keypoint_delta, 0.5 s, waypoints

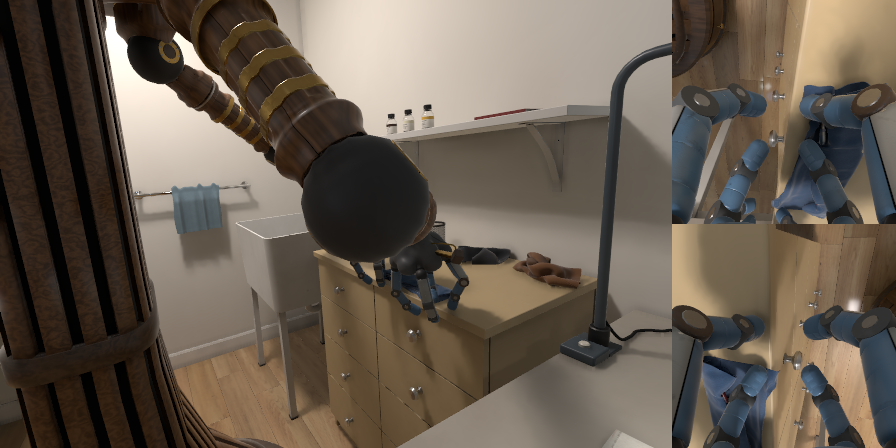R 197 334 718, 24 97 9, -94 21 28, 57, tips 0 -38 179, 38 0 178, 0 39 179, -38 0 179. L 105 327 908, 7 99 -8, 18 7 98, 50, tips 0 34 178, 36 0 179, 0 -36 179, -36 0 179. Base. Camera 494, -1 18 98, 100 7 0

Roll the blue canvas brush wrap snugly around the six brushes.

R501504501502499496493500498t500500500i501500501m500500500r498503502 L503504498492500506514498495t500504502i500500500m500500500r500500500 B500500500
